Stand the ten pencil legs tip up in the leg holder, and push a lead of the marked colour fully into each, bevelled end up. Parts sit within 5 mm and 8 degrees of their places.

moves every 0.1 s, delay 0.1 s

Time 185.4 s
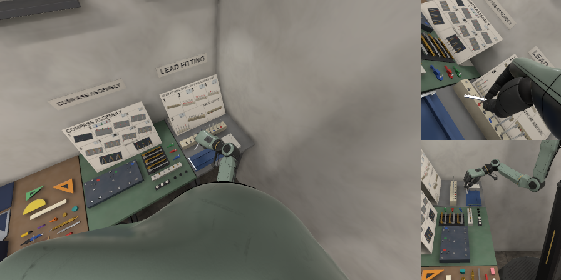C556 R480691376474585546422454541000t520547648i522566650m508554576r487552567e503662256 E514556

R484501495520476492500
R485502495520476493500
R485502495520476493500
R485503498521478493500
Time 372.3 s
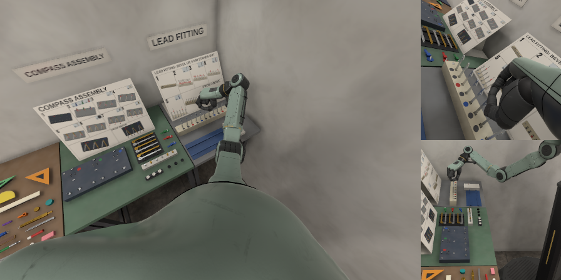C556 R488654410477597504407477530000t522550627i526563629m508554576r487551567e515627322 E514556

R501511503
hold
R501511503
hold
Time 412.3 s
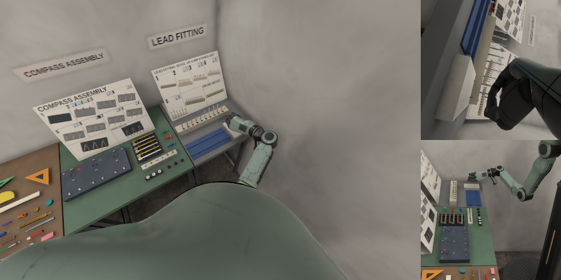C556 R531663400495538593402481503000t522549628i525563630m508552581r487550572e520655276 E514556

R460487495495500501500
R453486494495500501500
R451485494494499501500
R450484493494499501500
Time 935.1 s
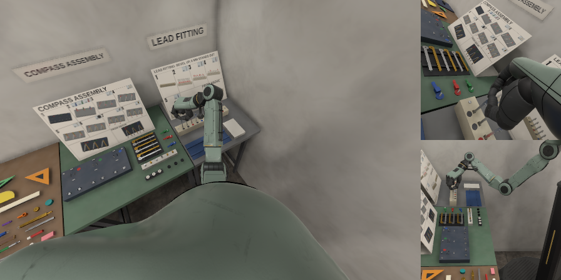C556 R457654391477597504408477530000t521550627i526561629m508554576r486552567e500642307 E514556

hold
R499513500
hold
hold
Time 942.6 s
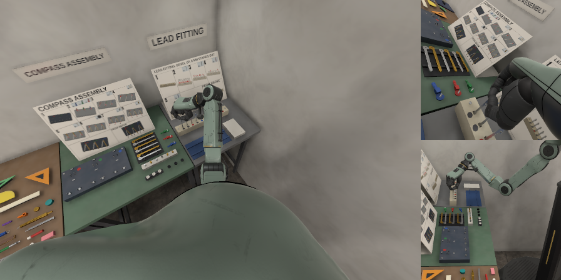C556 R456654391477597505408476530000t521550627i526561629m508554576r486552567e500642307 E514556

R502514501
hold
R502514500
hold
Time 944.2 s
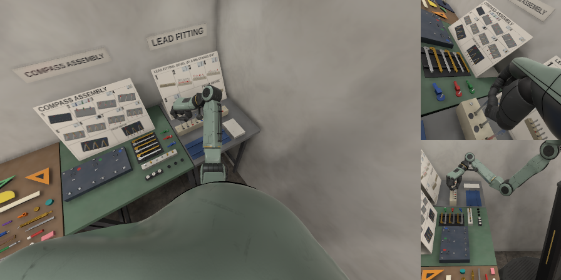C556 R455654391476597505408476530000t521550627i526561629m508554576r486552567e499643307 E514556

R501514504
hold
R501513503
R501513502
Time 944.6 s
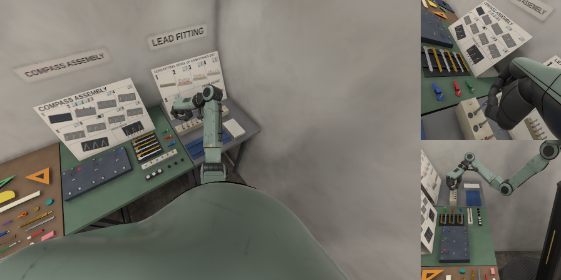C556 R456654391476597505408476530000t521550627i526561629m508554576r486552567e500642307 E514556

hold
hold
R500508501
R500502500
R501493497
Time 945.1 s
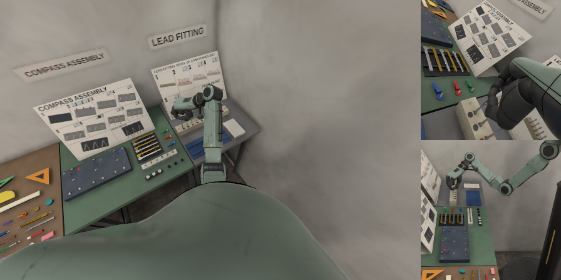C556 R456654391477597504408477530000t521550627i526561629m508554576r486552567e500642307 E514556

R502484494
R503481493t505519488i504482487
R503486494t505519489
R502494497t505519488m500500501r500500501
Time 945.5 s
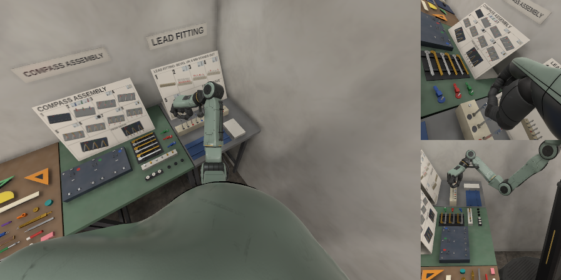C556 R457648388477597504408477531000t521550627i526561630m508554576r486552567e500642306 E514556

hold
hold
R500500500t505520488i504481487
hold
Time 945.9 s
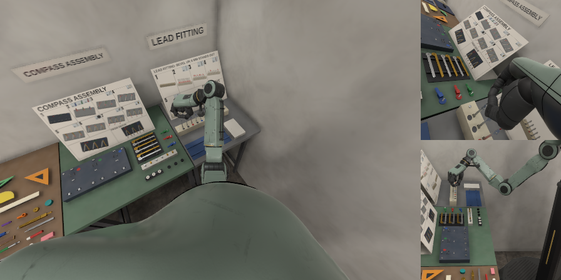C556 R458647387477597504408477531000t521550627i525561630m508554576r486552568e501642306 E514556

Rt505519488i504482487
Rt504517490i503484489
Rt505517490
Rt505517489i504483488m500500501
hold
Rt505518489
Ri504482488
hold
Ri504483488
Rt505517490i504484489
Rr500499501
Rt505517489i504483488
hold
Rt505518489
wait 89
R505497499501504499500t505517489
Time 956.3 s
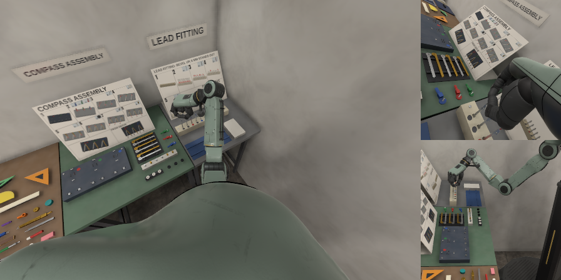C556 R458647387477597504408477531000t520550628i525561630m508554577r486551569e501642306 E514556

R512493498503508497500t504510493i502490492m500500502r500499502
R523488496506515494500t502496500i499506498m500501505r500499506
R532484494507521491500t501484501i497518500m500501508r500499507
R537480492509525490500t501482502i498518501m500500507r500499507
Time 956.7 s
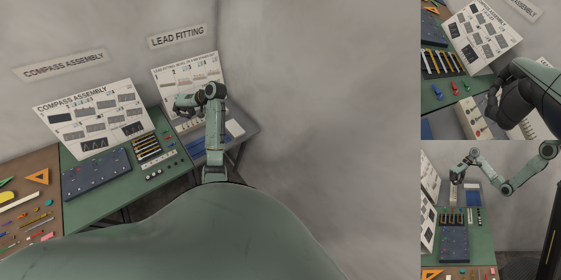C556 R464644387483598511411480541000t521549626i526563629m508554580r486550572e501644303 E514556

R539480492509527489500t500487502i498512502m500499504r500499505
R538481493509526489500m500498504
R534482494508523490500
R525487496506518492500t500499500
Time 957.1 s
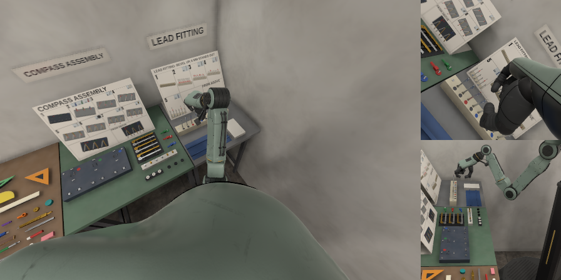C556 R481635384505596527431484570015t522532629i523580631m508553587r486549579e502649295 E514556

R515492497504511495500
R507496499502505497500
R502499500500502498500
hold
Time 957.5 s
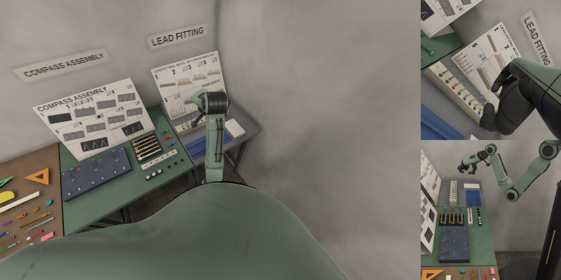C556 R490631383517593531444483581016t522531629i523581631m508552589r486549579e501650293 E514556

hold
R500500500
hold
hold
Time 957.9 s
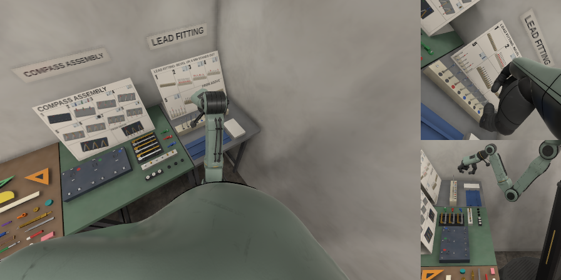C556 R490631383518593531444484581016t522531629i523581631m508552589r486549579e500650293 E514556

hold
hold
hold
hold
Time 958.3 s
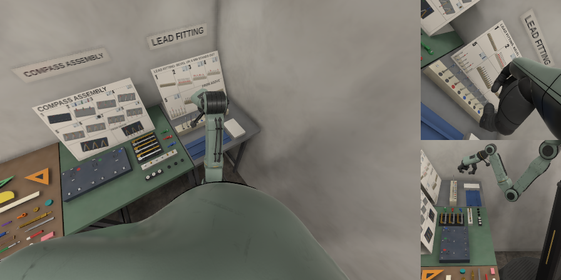C556 R490631383518593531444484581016t522531629i523581631m508552589r486549579e500650293 E514556

hold
hold
hold
hold
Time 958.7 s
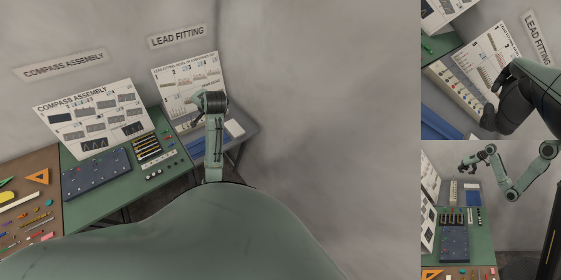C556 R490631383518593531444484581016t522531629i523581631m508552589r486549579e500650293 E514556

done
